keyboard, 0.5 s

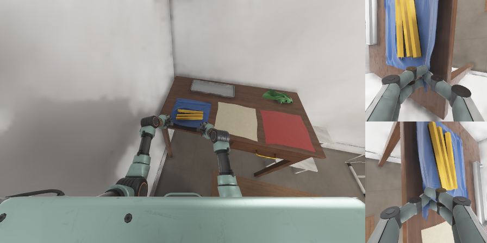R 133 701 436, -21 71 67, 17 -64 75, 0, tips 0 -3 143, 12 5 145, -12 7 146. L -94 702 491, 33 75 57, -17 64 -75, 0, tips 0 4 144, 12 -6 146, -12 -8 147. Base. Head 0 55. Camera 1558, 0 82 57, 100 0 0

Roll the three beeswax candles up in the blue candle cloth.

R> d1 r5 w5 k2 j1 L> d2 r5 w4 k2 j1
